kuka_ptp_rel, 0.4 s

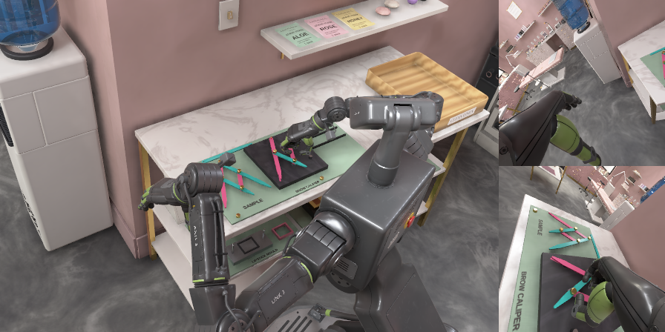R joints 41 79 -52 125 72 -50 9, 402 -270 73, 1 -1 -100, 80 59 0, 12, tips 17 28 107, 17 67 108, 6 43 74, -10 40 66, -22 39 59. L joints 6 95 38 121 98 -94 34, 344 373 357, 0 0 -100, -100 0 0, 96, tips 15 12 123, 21 -106 124, 4 -106 125, -13 -107 122, -28 -104 102. Torso joints 362. Base. Camera -244 932 1289, 41 -60 -69, -78 -62 7

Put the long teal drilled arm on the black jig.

R: PTP_REL {A1 0.46, A2 0.18, A3 0.44, A4 0.14, A5 0.76, A6 -0.61, A7 -0.18}
R: GRIP(12.3)
R: SET_index({index_x 1.1, index_y -0.6, index_z 0.1})
L: PTP_REL {A1 0.03, A2 -0.05, A3 0.01, A4 0.03, A5 -0.01, A6 -0.05, A7 0.01}
